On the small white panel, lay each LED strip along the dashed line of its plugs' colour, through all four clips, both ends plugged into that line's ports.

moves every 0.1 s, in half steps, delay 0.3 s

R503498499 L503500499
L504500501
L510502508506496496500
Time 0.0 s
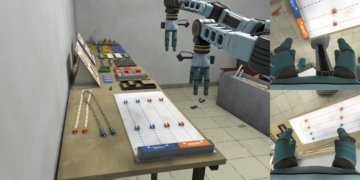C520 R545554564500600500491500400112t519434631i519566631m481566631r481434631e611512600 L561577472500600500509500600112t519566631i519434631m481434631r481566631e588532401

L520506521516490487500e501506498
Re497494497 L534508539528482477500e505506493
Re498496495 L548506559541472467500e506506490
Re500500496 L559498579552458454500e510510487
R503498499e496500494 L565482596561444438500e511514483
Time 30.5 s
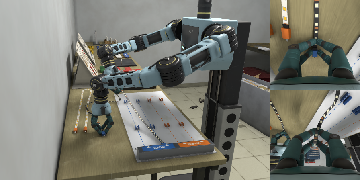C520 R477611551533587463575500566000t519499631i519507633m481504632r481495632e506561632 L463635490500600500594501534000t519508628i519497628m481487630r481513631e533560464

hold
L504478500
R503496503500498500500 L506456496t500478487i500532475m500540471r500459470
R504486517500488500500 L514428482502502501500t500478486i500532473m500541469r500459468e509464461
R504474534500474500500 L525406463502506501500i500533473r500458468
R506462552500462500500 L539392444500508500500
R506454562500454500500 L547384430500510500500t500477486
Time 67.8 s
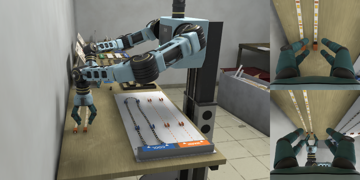C520 R440607561510577437599500515057t518463631i519536631m481537631r481463631e485563654 L442629498500600500599500515031t518524631i519476631m481476631r481524631e509558463

hold
hold
Lt500495500i500506500m500505500r500494500
Lt500489500i500512500m500511500r500489500
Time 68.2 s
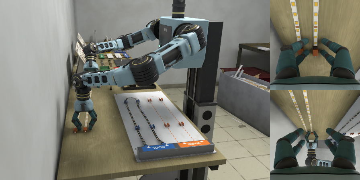C520 R440607561510577437599500515057t518463631i519536631m481537631r481463631e485563654 L442635498500600500599500514031t518524631i519476631m481476631r481524631e509560465

Lt500489500m500511500r500489500
Lt500495499i500508498m500507498r500492498
Lt500484493i500526488m500525488r500474488
Lt500476485i500537474m500538474r500462474
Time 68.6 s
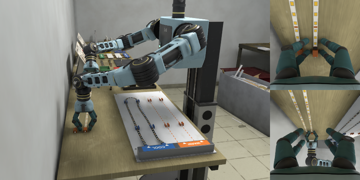C520 R440607561510577437599500515057t518463631i519536631m481537631r481463631e485563654 L442636498500600500599500514024t518519631i519479631m481480631r481520631e509561465

Lt500475484i500536472m500541469r500459469
Lt500477486i500532475r500459469
Lt500479487
hold
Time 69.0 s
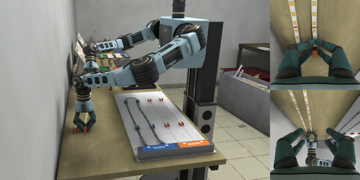C520 R440607561510577437599500515057t518463631i519536631m481537631r481463631e485563654 L443636498500600500599500514000t518508628i519494627m481487630r481513630e509561465

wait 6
L503484499
R503500497 L502466501
R505504483 L503438508
R506510462498500499500 L507418520e494466489
R506516436 L511400532e491458490
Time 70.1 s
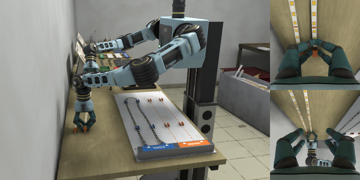C520 R440607561510577437599500515057t518463631i519536631m481537631r481463631e485563654 L443635498500600500599500514000t518507627i519496626m481488630r481513630e509561465

R507522417496502500500 L513390544
R507526404 L515384551
R508526398t500505500i500495500m500495500r500505500 L516382553
R508526402497502501500 L516388551
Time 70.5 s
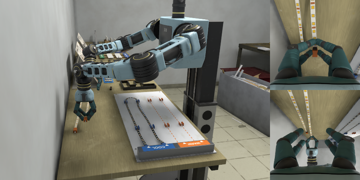C520 R441609554510576436599500515057t518463631i519536631m481537631r481463631e483565651 L443622501499600500599501514000t518507627i519496626m481488630r481513630e509556462

R507522410t500505500i500495500m500495500r500505500 L514398546
R508518430497502501500t500505500i500495500m500495500r500505500 L513418539
R505512448t500505500i500495500m500495500r500505500 L510438530
R503506469t500505500i500495500m500495500r500505500 L505462519
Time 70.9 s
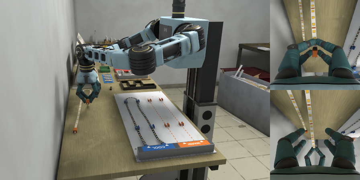C520 R441613538510575435599500515050t518467631i519533631m481534631r481466631e479568639 L446604509499600500599501514000t519507627i519496626m481488630r481513630e507549462

Rt500506500i500495500m500495500r500505500
R502500494t500506500i500494500m500495500r500505500
R503500499t500506500i500494500m500494500r500505500
Rt500506500i500494500m500494500r500505500
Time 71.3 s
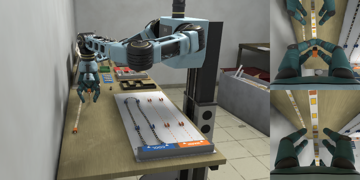C520 R442615530510575434599500514039t518473631i519528631m481529631r481472631e478570631 L447594513500600500599500514000t519507627i519496626m481488630r481513630e505546464

Rt500506500i500494500m500494500r500505500
Rt500506500i500494500m500494500r500505500
Rt500506500i500494500m500494500r500505500
Rt500506500i500494500m500494500r500505500
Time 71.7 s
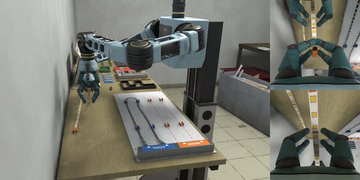C520 R442615530509575434599500514025t518480631i519521631m481522631r481477631e478570631 L447594514500600500599500514000t519507627i519496626m481488630r481513630e505545464

Rt500506500i500494500m500494500r500505500
Rt500506500i500494500m500494500r500505500
Rt500506500i500494500m500494500r500505500
Rt500506500i500494500m500494500r500505500 B499500500
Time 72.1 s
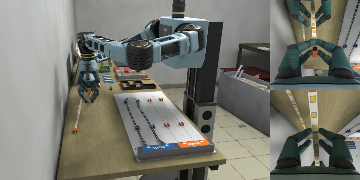C520 R442615530509575434599500514011t518487631i519515631m481516631r481483631e478570631 L447594514500600500599500514000t519507627i519496626m481488630r481513630e505545464

Ri500494500m500494500r500505500 B497499500
Rm500494500r500505500 B495498500
Ri500496499r500505500 B494498500
Rr500505500 B493498500
